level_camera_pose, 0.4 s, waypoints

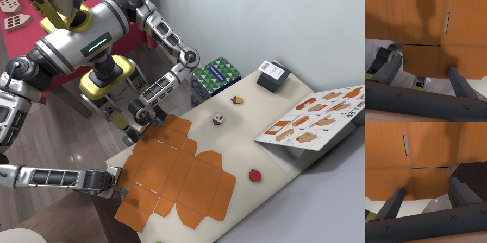R -319 786 68, 2 100 5, -24 5 -97, 91. L -211 786 314, -1 100 -4, -55 -5 -83, 91. Base. Camera 800, -5 91 42, 100 5 0
R420696267502600505476505403091 L447696328499600496445495417091 B500500500

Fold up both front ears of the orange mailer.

R420696272525597496472503404090 L448696330519597482442496419090 B501500500
